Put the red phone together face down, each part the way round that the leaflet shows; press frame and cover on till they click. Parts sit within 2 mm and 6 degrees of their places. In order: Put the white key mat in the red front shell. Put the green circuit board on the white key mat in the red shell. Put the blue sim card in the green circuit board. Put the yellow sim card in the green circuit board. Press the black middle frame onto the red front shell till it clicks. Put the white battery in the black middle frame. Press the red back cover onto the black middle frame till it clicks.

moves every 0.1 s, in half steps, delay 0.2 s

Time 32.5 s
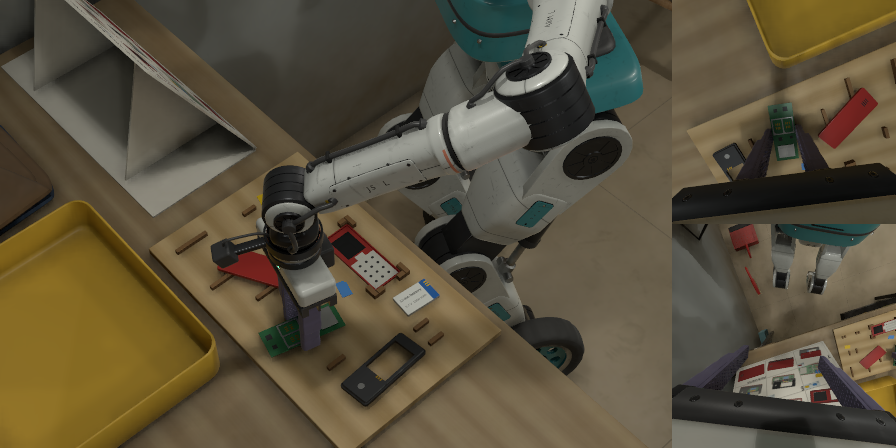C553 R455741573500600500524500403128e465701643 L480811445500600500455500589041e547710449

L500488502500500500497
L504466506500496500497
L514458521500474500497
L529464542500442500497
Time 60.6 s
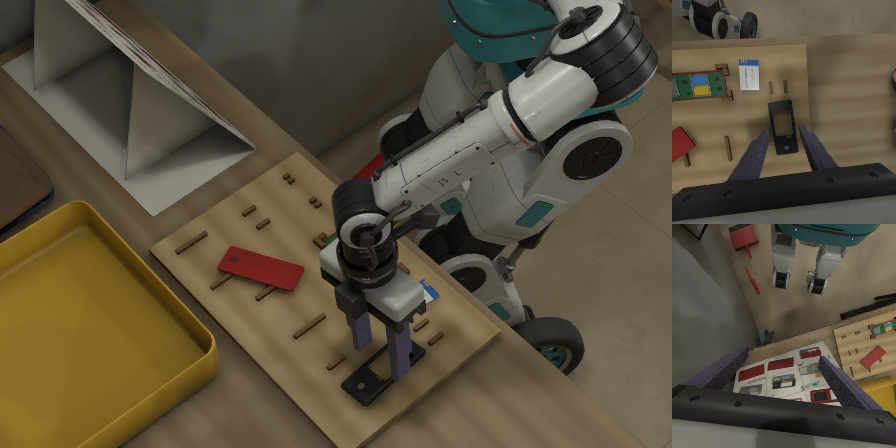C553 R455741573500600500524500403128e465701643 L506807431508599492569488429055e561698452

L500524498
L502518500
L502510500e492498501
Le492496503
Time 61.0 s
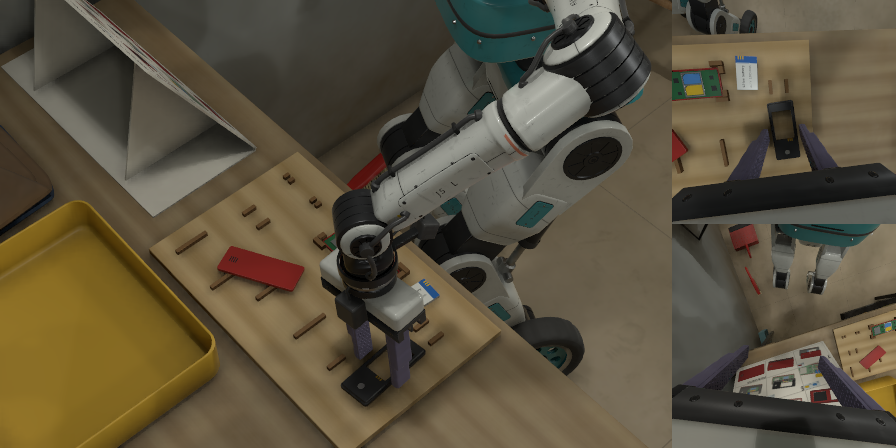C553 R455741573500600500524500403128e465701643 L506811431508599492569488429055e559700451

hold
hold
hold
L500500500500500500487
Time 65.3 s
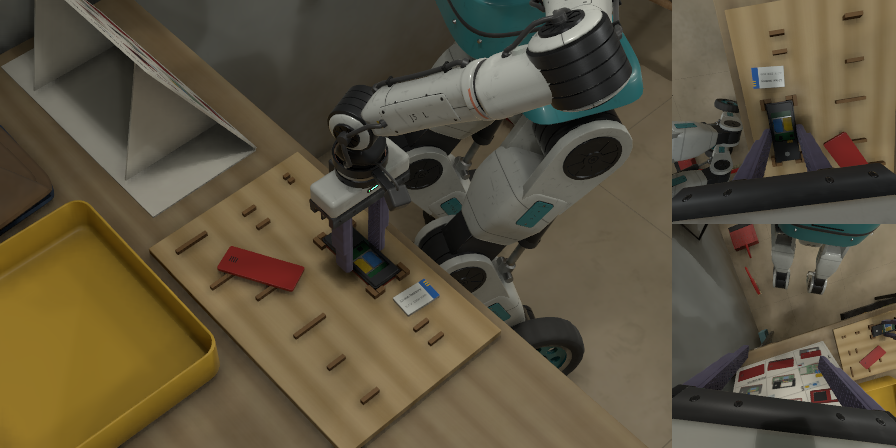C553 R455741574500600500524500403128e465701643 L500812475499600498423498436046e555699452

hold
L502506500
L502498500
L500496500
hold
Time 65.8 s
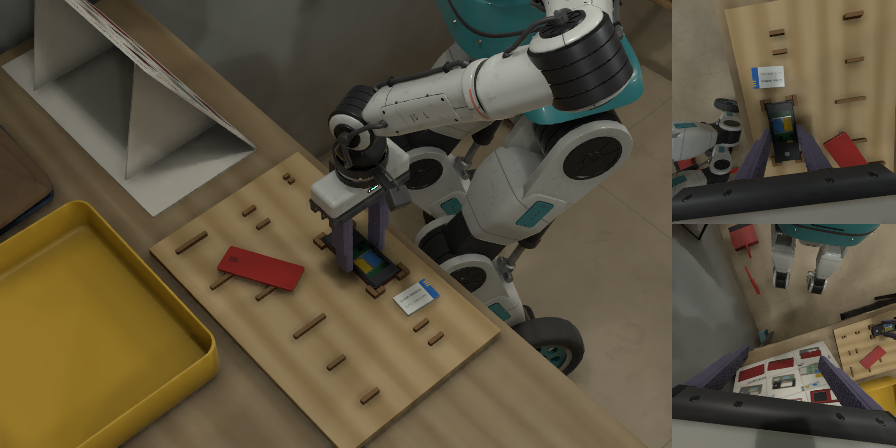C553 R454741573500600500524500403128e465701643 L500812475499600499423498436046e555699452

L500496500
hold
hold
hold
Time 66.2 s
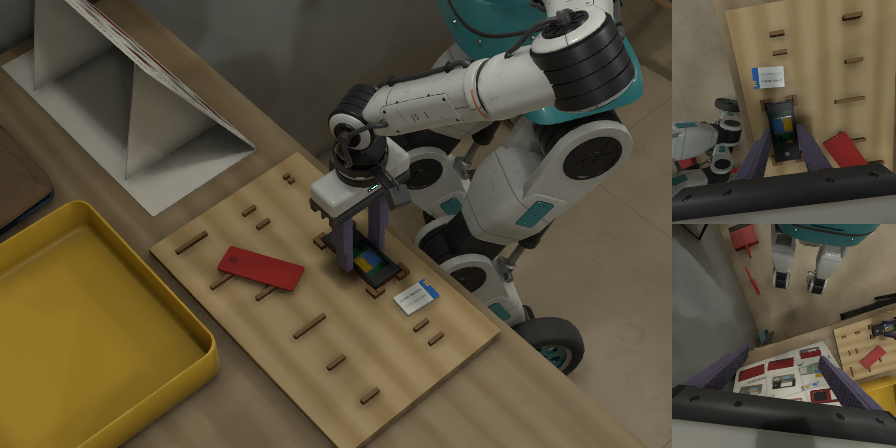C553 R455741573500600500524500403128e465701643 L500811475499600499423499436046e556699452

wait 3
L500504500
L500506500500500500515
L500504500500500500507
hold
hold
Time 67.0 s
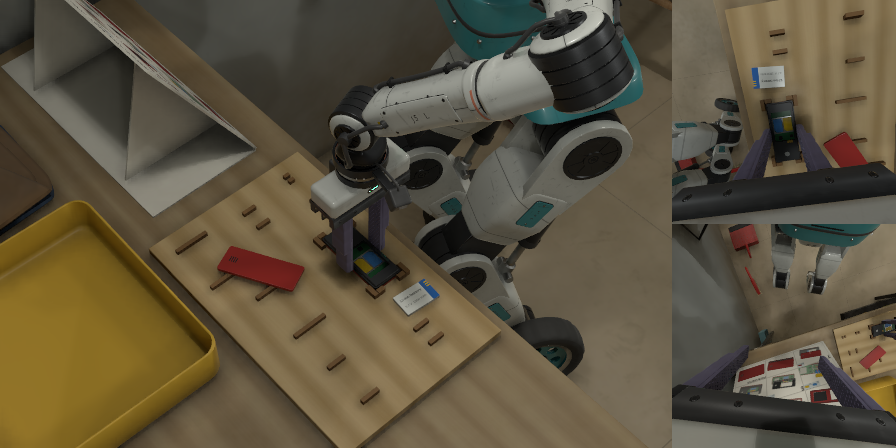C553 R455741573500600500524500403128e465701643 L500812475499600499423499436052e555699452

hold
hold
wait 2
L502480500500500500508
L508458493
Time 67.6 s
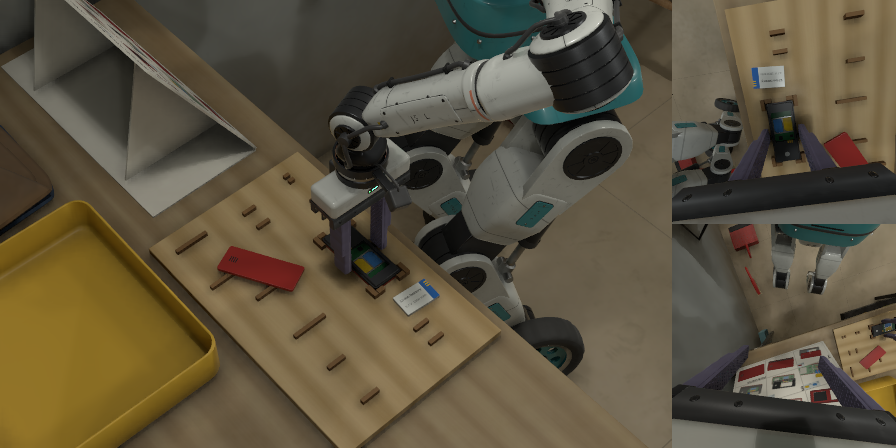C553 R455741573500600500524500403128e465701643 L500812475499600499423499436053e555699452

L530454470500504498500e566498495
L552464448500508498500e588500498
L564482441502510498500e590498503
L566498441502510498500e573490511
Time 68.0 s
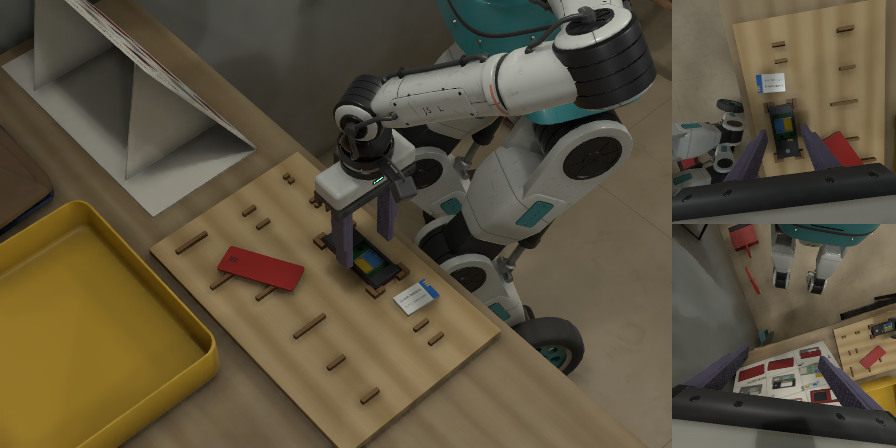C553 R454741573500600500524500403128e465701643 L504804471499600499422499437061e569699451

L554514450500506498500
L537522463498504498500
L521520480
L507512491
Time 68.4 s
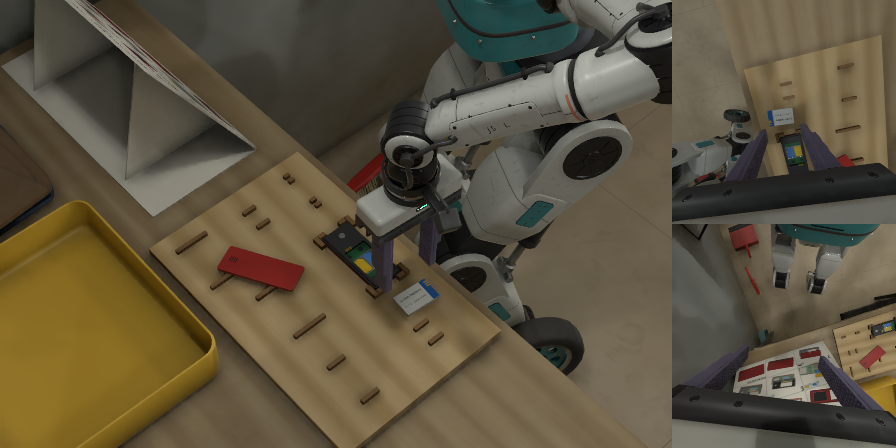C553 R455741573500600500524500403128e465701643 L516804460499600501419500442061e580697453

L502506498
L500502500
hold
hold
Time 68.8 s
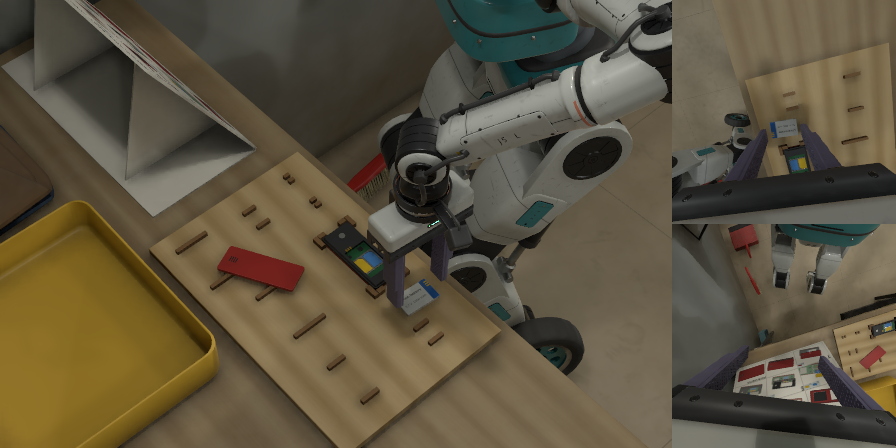C553 R455741573500600500524500403128e465701643 L518807458500600500418500442061e580697453

hold
L500508500
L500516500
L500522500
L500522500
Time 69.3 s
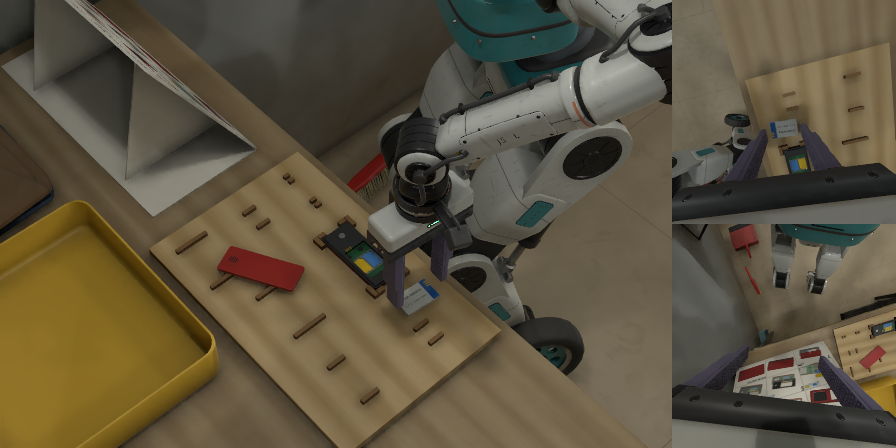C553 R455741573500600500524500403128e465701643 L518808458500600500418500442061e580698452

L500516500
L498508502
L500504500
hold
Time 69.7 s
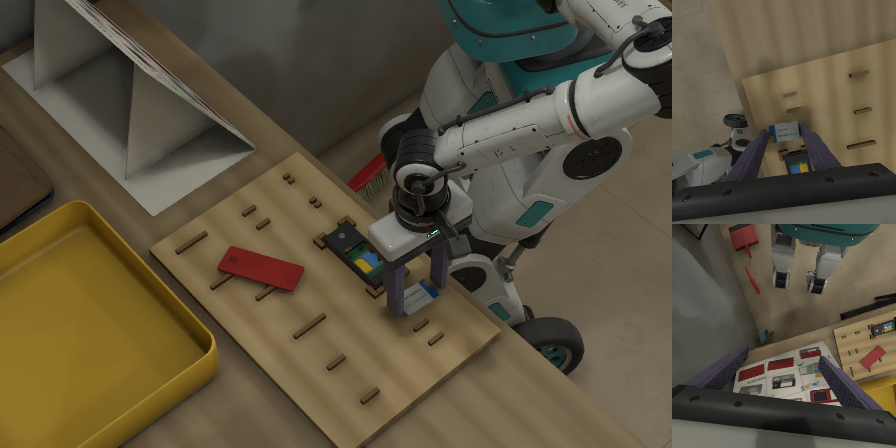C553 R455741573500600500524500403128e465701643 L518812458500600500418500442061e579701451

L500500500
hold
L500500500500500500489
hold
L500500500
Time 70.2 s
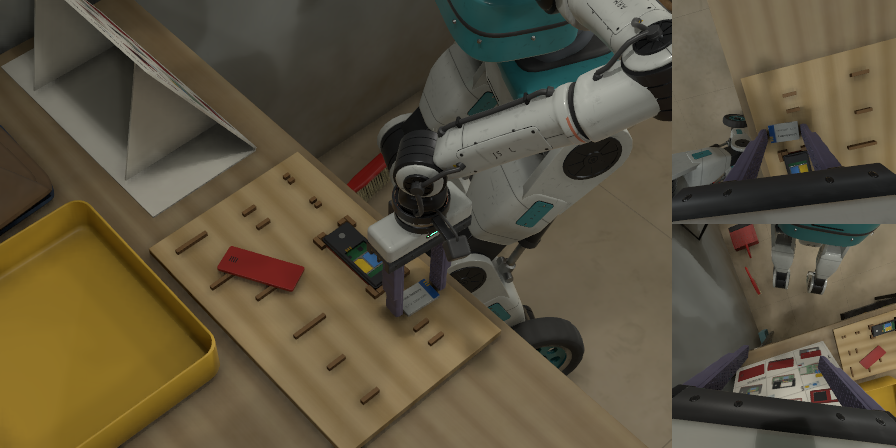C553 R455741573500600500524500403128e465701643 L518812458500600500418500442061e579701451

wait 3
L500500500500500500497
L500500500500500500497
L500500500500500500497
hold
hold
L500480502500496500500
L496460504500486500500
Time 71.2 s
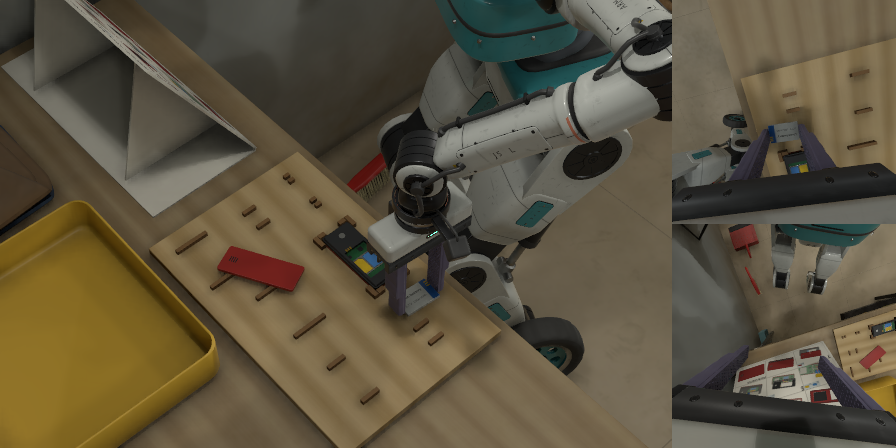C553 R455741573500600500524500403128e465701643 L518812458500600500418500442053e579701451

L487458511500460500500
L477468520500434500500e486484505
L474480524500420500500e476488502
L476488522500418500500e472488502
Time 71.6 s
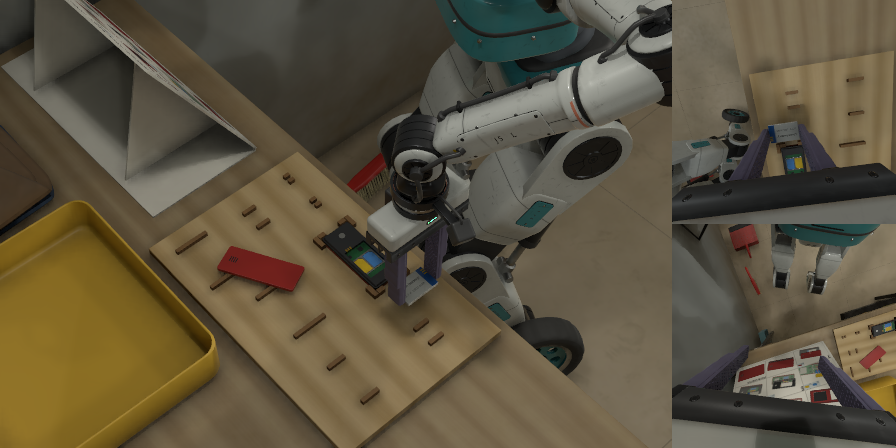C553 R455741573500600500524500403128e465701643 L516805460500600500433500426053e578697453

L478494522500418500500e470490502
L478498522502418500500e468490502
L478500522502416502500e466486504
L476502522500418502500e462484507
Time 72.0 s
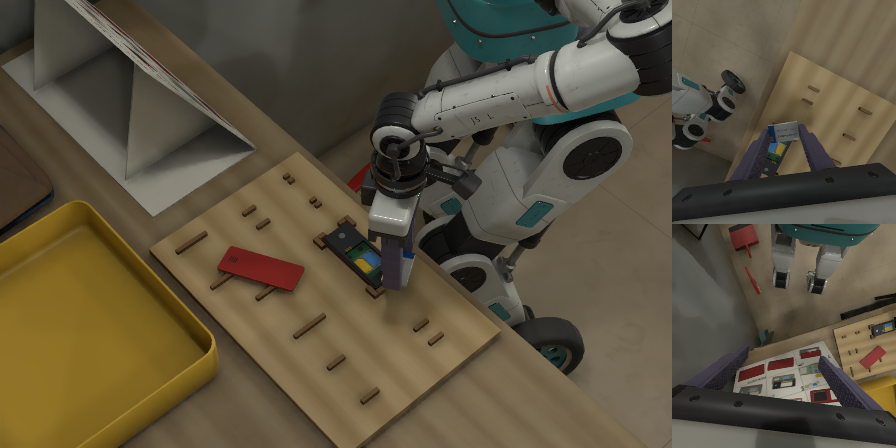C553 R455741573500600500524500403128e465701643 L511803465501600499488499401053e572694453

L474504524500422500500e455484509
L472508524500428500500e451484512
L476518522500446502500e455492509
L481526517500468502500e460500505
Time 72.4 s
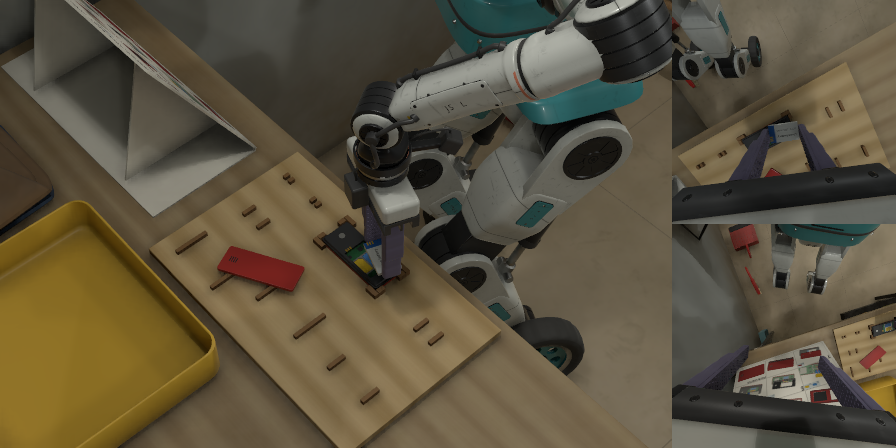C553 R455741573500600500524500403128e465701643 L505803470501600499547499412053e561690455

L491522509502486502500e476504500
L496512502e492504499
L500504500e500504498
L500502500e500502500
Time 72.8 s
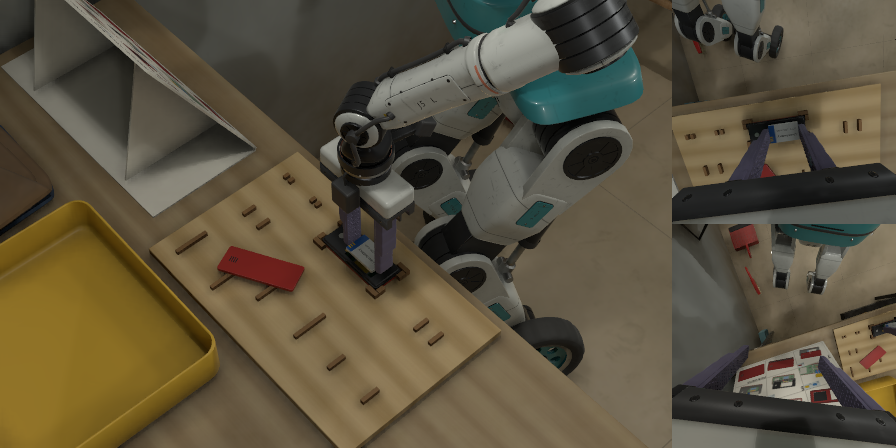C553 R454741573500600500524500403128e465701643 L502808473500600500565500424053e555690456

Le500502500
hold
hold
hold
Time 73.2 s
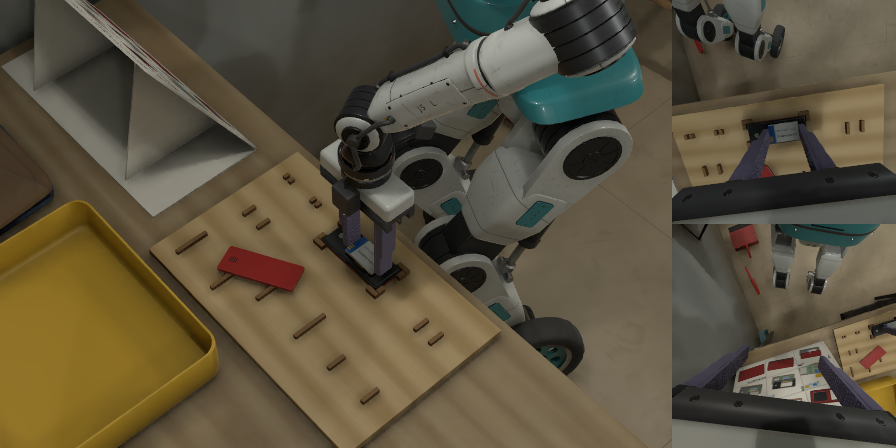C553 R455741573500600500524500403128e465701643 L502808473500600500565500424053e555691456

hold
L500504500498500500500
L498508500
L498510500
hold
L500504500
